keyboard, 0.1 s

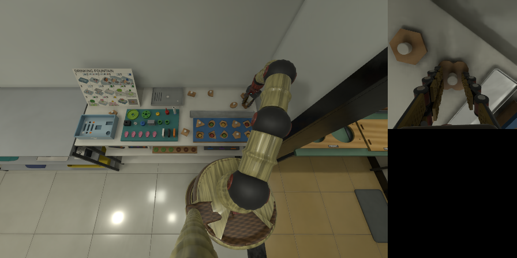R 425 1034 692, 0 100 0, 60 0 -80, 33. Base. Camera 1866, 0 91 41, 100 0 0

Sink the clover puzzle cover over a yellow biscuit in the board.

> s1
